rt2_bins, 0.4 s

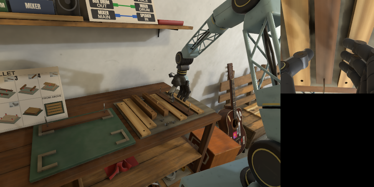R 716 -96 65, 1 -2 -100, 22 -98 2, 61, tips 0 -43 175, 30 41 178, 0 41 178, -30 41 178. Base. Camera -59 470 546, 84 -32 -45, -33 -94 6

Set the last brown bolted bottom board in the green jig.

0 126 126 123 120 126 128 154 128 128 128 128 128 128 128 128 128 128 128 128 128 128 128
